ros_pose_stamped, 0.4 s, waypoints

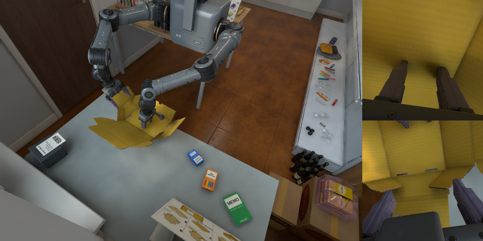R 584 -145 898, -15 32 -93, 98 -4 -18, 92. L 579 14 787, -1 -15 -99, 100 -5 0, 46. Base. Camera 1094 488 1705, -55 -27 -79, -50 86 6
right_pose: {position: {x: 0.5845, y: -0.1449, z: 0.8979}, orientation: {x: -0.720, y: -0.670, z: -0.055, w: 0.173}}
right_gripper: {position: 0.0922}
left_pose: {position: {x: 0.5789, y: 0.0136, z: 0.7867}, orientation: {x: 0.723, y: 0.686, z: -0.055, w: 0.053}}
left_gripper: {position: 0.0461}
base: {forward: 0.0000, left: 0.0000, turn_left: 0.000}

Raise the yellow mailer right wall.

right_pose: {position: {x: 0.5821, y: -0.1473, z: 0.8837}, orientation: {x: -0.724, y: -0.667, z: -0.054, w: 0.168}}
left_pose: {position: {x: 0.5763, y: 0.0133, z: 0.7797}, orientation: {x: 0.724, y: 0.686, z: -0.057, w: 0.054}}
left_gripper: {position: 0.0462}
